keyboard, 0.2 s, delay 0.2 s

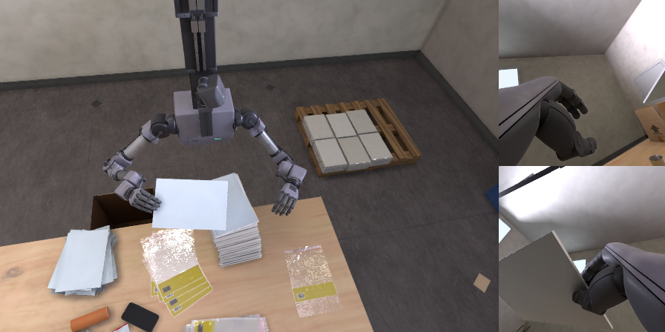R -304 1135 622, 90 9 -42, -6 -94 -33, 0, tips 15 39 124, 21 53 125, 5 53 125, -11 52 121, -28 49 109. L 176 1171 627, -51 45 -73, 3 86 50, 40, tips 15 -19 124, 23 -74 126, 5 -75 125, -13 -75 122, -34 -75 109. Base. Camera 1608, 5 81 59, 100 -6 0

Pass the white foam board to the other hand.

R> d31 r4 w1 i1 q4
